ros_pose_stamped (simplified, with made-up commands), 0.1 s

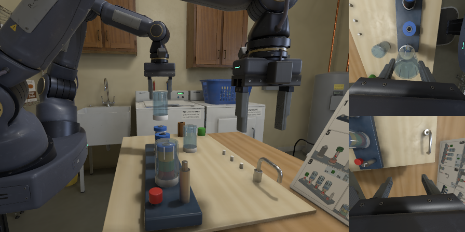R 570 -362 204, 0 0 -100, 100 -9 0, 72. L 451 31 236, 0 0 -100, -98 20 0, 57. Base. Camera 315 -646 280, 27 95 -17, 96 -27 0
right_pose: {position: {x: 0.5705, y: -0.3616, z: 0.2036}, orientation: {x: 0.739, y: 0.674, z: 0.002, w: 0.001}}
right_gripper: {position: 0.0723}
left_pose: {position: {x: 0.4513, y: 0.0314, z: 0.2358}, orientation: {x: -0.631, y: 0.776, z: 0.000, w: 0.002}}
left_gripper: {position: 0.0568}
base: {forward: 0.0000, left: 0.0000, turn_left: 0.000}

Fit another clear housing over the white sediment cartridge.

right_pose: {position: {x: 0.5705, y: -0.3618, z: 0.2036}, orientation: {x: 0.739, y: 0.673, z: 0.002, w: 0.001}}
left_pose: {position: {x: 0.4435, y: -0.0003, z: 0.2482}, orientation: {x: -0.781, y: 0.624, z: -0.002, w: -0.001}}
left_gripper: {position: 0.0521}
